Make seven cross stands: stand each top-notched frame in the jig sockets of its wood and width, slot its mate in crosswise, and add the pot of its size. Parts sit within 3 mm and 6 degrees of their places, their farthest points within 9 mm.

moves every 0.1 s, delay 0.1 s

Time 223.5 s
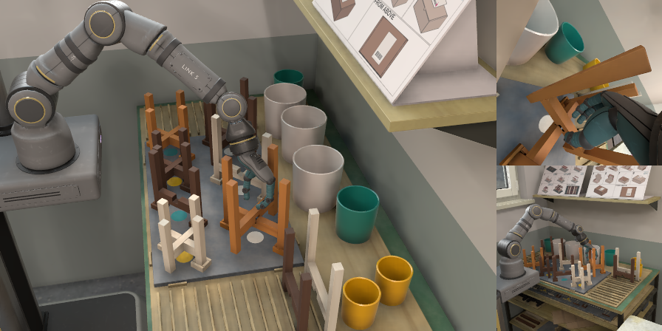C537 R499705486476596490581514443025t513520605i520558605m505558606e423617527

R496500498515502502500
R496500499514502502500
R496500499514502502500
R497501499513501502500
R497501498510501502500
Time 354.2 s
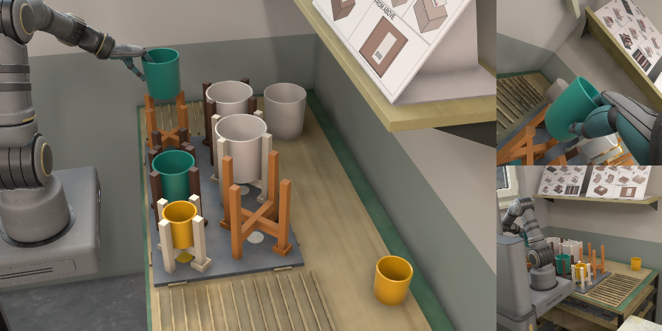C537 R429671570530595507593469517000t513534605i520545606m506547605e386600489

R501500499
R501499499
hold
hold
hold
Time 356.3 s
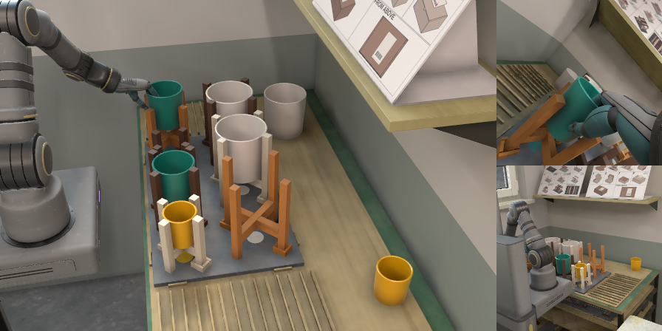C537 R429695568529595508594470517000t513534605i520546606m506547605e384605498

R500517499
R500512499
R501506499
hold
hold
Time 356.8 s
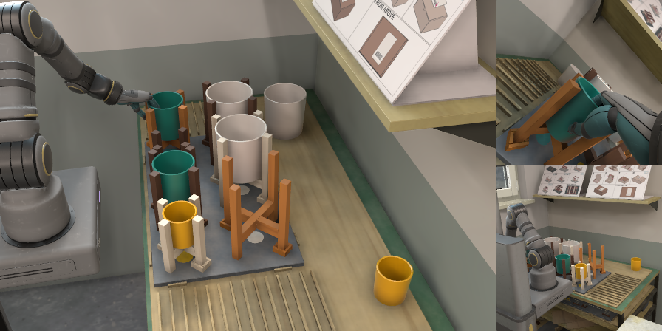C537 R429702568529595509594470517000t513534605i520546606m506547605e383609502

hold
R500500499
R500502499
R500503499
R501504500500500500500t503511496i499495498m499495497
Rt501504499i500498499m500498499
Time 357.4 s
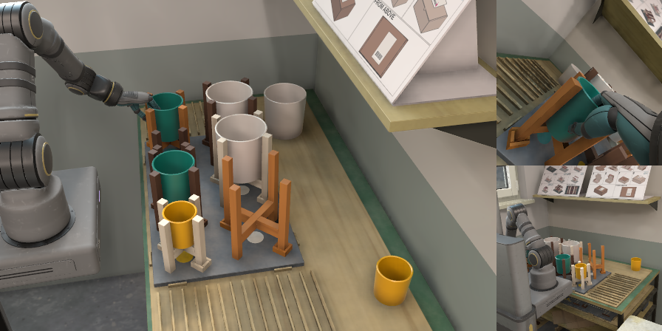C537 R429703568529595508594470517000t513534605i520546606m506547605e383609503

R501501499t500499500i500501500m500501500
Rt500499500
Rt500498500i499502500m500502500
Rt500498500i500502500m500502500
Rt500493500i500506500m500506500
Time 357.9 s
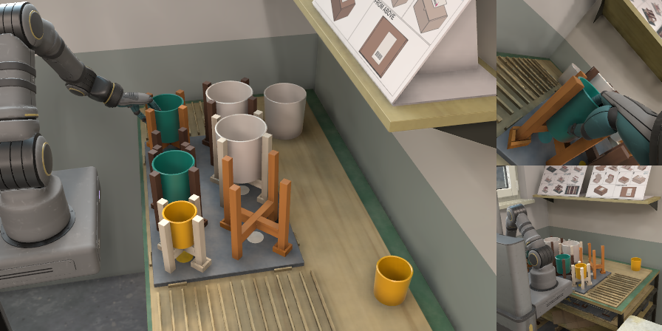C537 R429703568529595508594470517004t513532605i520548606m506549605e383610503

Rt500489499i500512499m500511500
Rm500509500
Ri500506499m499504500
Ri500501500m499499500
Rt500499500i500499500
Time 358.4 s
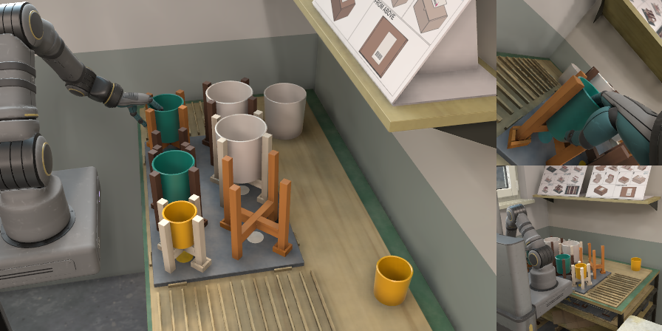C537 R429703568529595508594470517025t513522604i520559605m506559605e383610503

Rm500499500
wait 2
R500492500
R500483500
R500468500
R502457499
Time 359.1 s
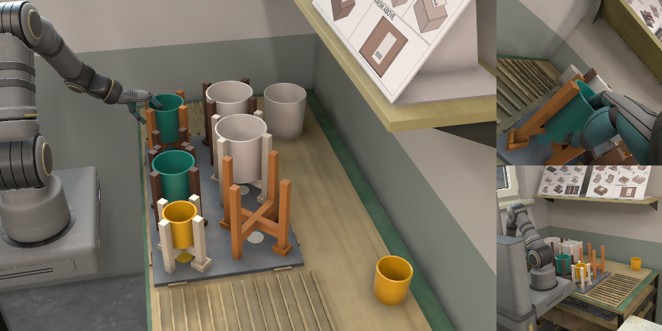C537 R429698568529595509594470517025t513520604i520558605m505558605e383607501

R509454496
R519458492500501501500
R535466486
R549472481499502501500
R559479477499503501500
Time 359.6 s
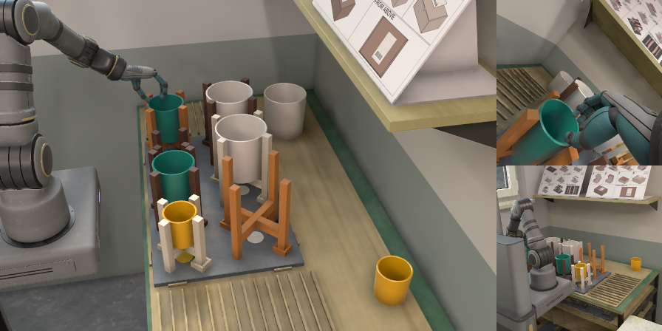C537 R437682565528596508594471516025t513520604i520558605m505558605e386601491

R562484476499504501500
R564488476500504501500
R564491475500503501500
R564492475500503501500
R564493475499503501500
